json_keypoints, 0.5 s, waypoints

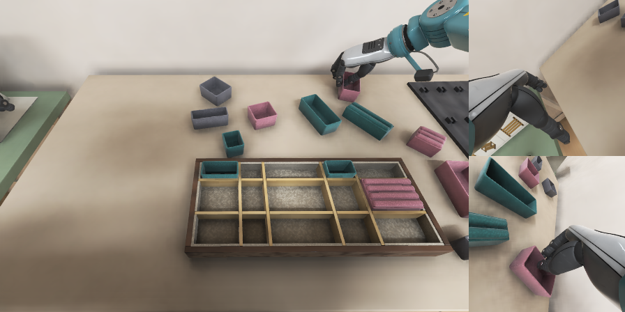R 722 -299 32, 32 -3 -95, 28 96 7, 0, tips 15 38 125, 21 52 126, 4 53 125. L 456 427 126, 0 0 -100, -100 0 0, 96, tips 15 12 123, 21 -106 124, 4 -106 125. Base. Head 0 54. Camera 203 0 393, 59 0 -81, 0 -100 0
{"right": {"points": [684.1, -295.7, 146.1, 719.3, -308.5, 31.7, 724.8, -289.3, 33.0], "thumb": [15.3, 38.2, 124.8], "index": [21.3, 52.5, 125.9], "middle": [3.8, 53.0, 125.4]}, "left": {"points": [455.8, 426.7, 245.8, 397.9, 426.8, 125.8, 513.9, 426.6, 125.8], "thumb": [15.2, 12.0, 123.1], "index": [21.2, -105.7, 124.2], "middle": [4.1, -106.2, 125.3]}, "base": [0.0, 0.0, 0.000], "head": [0.000, 0.941]}

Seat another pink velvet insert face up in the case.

{"right": {"points": [674.3, -300.9, 192.7, 710.9, -309.0, 78.3, 713.9, -289.2, 79.6], "thumb": [17.3, 57.9, 116.8], "index": [20.1, 40.0, 120.0], "middle": [4.8, 47.4, 122.0]}, "left": {"points": [455.9, 426.8, 245.6, 397.9, 426.9, 125.6, 513.9, 426.6, 125.6]}, "base": [0.0, -0.2, 0.000]}
